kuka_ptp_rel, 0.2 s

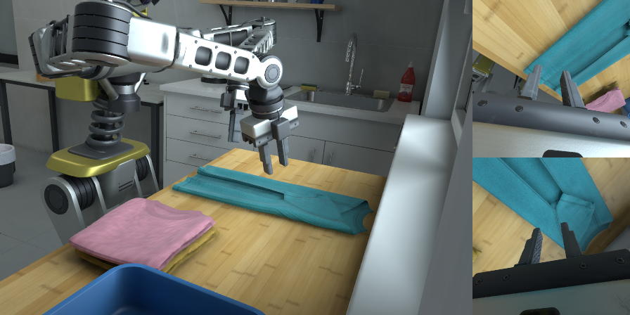R joints 103 33 -108 94 -76 61 -90, 496 -75 111, 12 29 -95, 51 80 31, 32. L joints 108 48 -111 134 -89 59 -59, 322 93 101, 7 -30 -95, 59 -76 28, 32. Torso joints 439. Base. Camera 737 -855 386, -37 87 -31, 91 41 6

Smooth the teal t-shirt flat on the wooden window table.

R: PTP_REL {A1 0.34, A2 2.42, A3 -0.20, A4 2.79, A5 0.87, A6 -0.27, A7 7.19}
L: PTP_REL {A1 -0.57, A2 0.83, A3 0.28, A4 -0.75, A5 0.90, A6 -0.28, A7 5.19}
